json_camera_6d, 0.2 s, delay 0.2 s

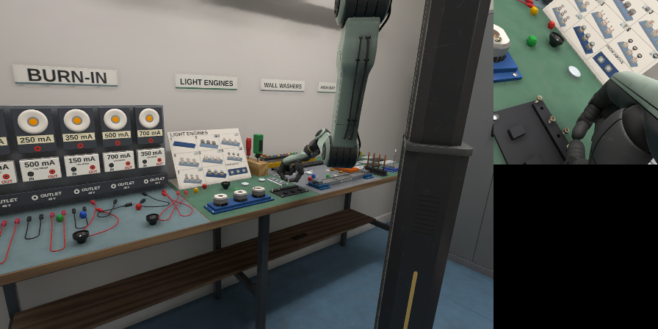R 196 82 1309, -11 95 29, -89 -23 41, 0, tips 22 45 129, 25 66 131, 8 52 81, -13 50 72. Base. Camera 1233, 2 -97 -24
{"arm": {"position": [0.196, 0.082, 1.309], "rotation": [-0.452, 0.214, -0.866, -0.885, -0.228, 0.405], "gripper": 0.000, "thumb": [0.022, 0.045, 0.129], "index": [0.025, 0.066, 0.131], "middle": [0.008, 0.052, 0.081], "ring": [-0.013, 0.050, 0.072]}, "base": [0.000, 0.000, 0.000]}

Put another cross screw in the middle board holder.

{"arm": {"position": [0.140, 0.049, 1.254], "rotation": [-0.451, 0.215, -0.866, -0.885, -0.227, 0.405], "gripper": 0.000, "thumb": [0.022, 0.047, 0.128], "index": [0.025, 0.064, 0.130], "middle": [0.008, 0.052, 0.082], "ring": [-0.013, 0.049, 0.073]}, "base": [0.000, 0.000, 0.000]}
